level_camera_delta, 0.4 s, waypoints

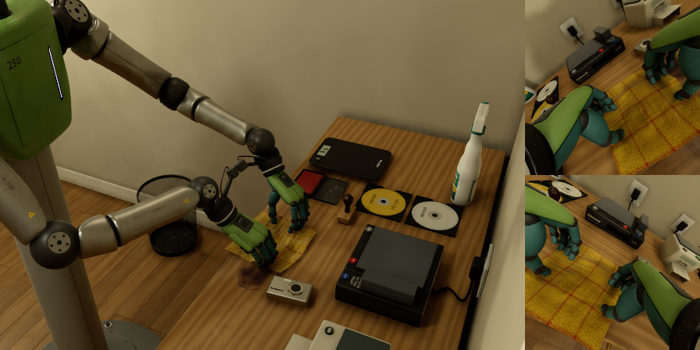R -27 918 973, 11 98 15, 90 -3 -44, 41, tips 14 17 124, 21 71 125, 4 74 125, -12 72 121, -28 72 109. L 39 917 1078, -9 98 -16, -79 3 61, 41, tips 15 -17 124, 21 -71 125, 4 -74 125, -12 -72 122, -27 -73 109. Camera 933, -1 58 82, 100 2 0

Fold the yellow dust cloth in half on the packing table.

R498507500500500500488t501506500i500495500m500493501r500492500l500492500 L498508501499500501486t500494500i500510500m500505501r500508500l500508500
